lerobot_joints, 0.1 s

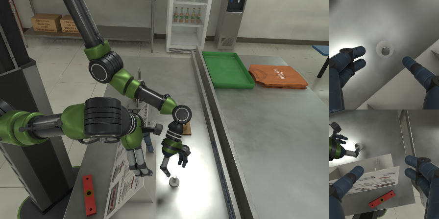R joints -22 21 93 43 -97 87, 579 71 341, 30 18 -94, 50 -87 0, 67, tips 0 -43 145, 12 41 147, -12 42 147. L joints 14 16 60 42 -84 52, 574 254 94, 25 -5 -97, -18 -98 0, 60, tips 0 39 145, 12 -38 146, -12 -38 146. Torso joints 791. Base. Camera 833 -235 853, -43 64 -63, 80 59 5
{"right_j1.pos": -22.3, "right_j2.pos": 21.3, "right_j3.pos": 92.6, "right_j4.pos": 42.9, "right_j5.pos": -97.0, "right_j6.pos": 86.7, "right_grip.pos": 53, "right_thumb_x.pos": 0.0, "right_thumb_y.pos": -42.6, "right_thumb_z.pos": 145.4, "right_index_x.pos": 11.5, "right_index_y.pos": 41.5, "right_index_z.pos": 147.0, "right_middle_x.pos": -11.5, "right_middle_y.pos": 41.7, "right_middle_z.pos": 146.9, "left_j1.pos": 14.1, "left_j2.pos": 15.8, "left_j3.pos": 60.0, "left_j4.pos": 42.0, "left_j5.pos": -84.4, "left_j6.pos": 52.2, "left_grip.pos": 47, "left_thumb_x.pos": 0.0, "left_thumb_y.pos": 39.0, "left_thumb_z.pos": 144.9, "left_index_x.pos": 11.5, "left_index_y.pos": -37.9, "left_index_z.pos": 146.3, "left_middle_x.pos": -11.5, "left_middle_y.pos": -37.7, "left_middle_z.pos": 146.3, "t1.pos": 790.7, "forward.pos": 0.0, "left.pos": 0.0, "turn_left.pos": 0.0}

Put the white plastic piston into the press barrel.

{"right_j1.pos": -22.3, "right_j2.pos": 21.3, "right_j3.pos": 92.7, "right_j4.pos": 43.0, "right_j5.pos": -97.1, "right_j6.pos": 86.8, "right_grip.pos": 54, "right_thumb_x.pos": 0.0, "right_thumb_y.pos": -42.8, "right_thumb_z.pos": 145.4, "right_index_x.pos": 11.5, "right_index_y.pos": 42.2, "right_index_z.pos": 147.0, "right_middle_x.pos": -11.5, "right_middle_y.pos": 42.0, "right_middle_z.pos": 146.9, "left_j1.pos": 13.3, "left_j2.pos": 17.3, "left_j3.pos": 57.3, "left_j4.pos": 42.3, "left_j5.pos": -84.1, "left_j6.pos": 50.9, "left_grip.pos": 47, "left_thumb_x.pos": 0.0, "left_thumb_y.pos": 39.3, "left_thumb_z.pos": 144.9, "left_index_x.pos": 11.5, "left_index_y.pos": -37.6, "left_index_z.pos": 146.4, "left_middle_x.pos": -11.5, "left_middle_y.pos": -38.0, "left_middle_z.pos": 146.3, "t1.pos": 790.7, "forward.pos": 0.0, "left.pos": 0.0, "turn_left.pos": 0.0}
